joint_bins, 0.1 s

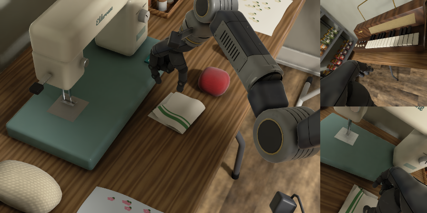R joints 61 42 28 61 -1 -79 -27, 270 -705 849, -1 22 -98, 55 -81 -19, 29, tips 15 17 124, 15 77 125, 6 44 74, -10 40 66, -21 39 59. L joints -70 35 26 99 -40 -98 27, 420 -83 983, 0 0 -100, -100 0 0, 96, tips 15 12 123, 21 -106 124, 4 -106 125, -13 -107 122, -28 -104 102. Torso joints 618. Camera 606 113 1680, -25 -65 -72, -94 33 3

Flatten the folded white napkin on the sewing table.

127 120 127 140 128 127 124 76 128 128 128 128 128 128 128 128 128 128 128 128 128 128 128 128 128 128 128 128 128 128 255 128 128 128 128 128 128 128 128 128 128 128 128 128 128 128 128
